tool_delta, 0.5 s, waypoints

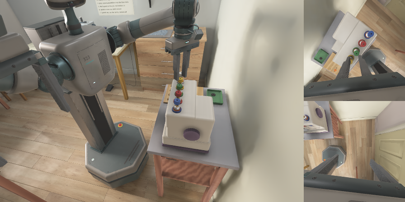R -249 221 187, 0 100 0, -44 0 -90, 128. L 100 353 561, 0 100 0, -86 0 -51, 32. Base. Camera 693, -5 66 75, 100 7 0

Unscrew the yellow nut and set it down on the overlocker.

R500501500500500500500 L473475510500500519500 B500501500
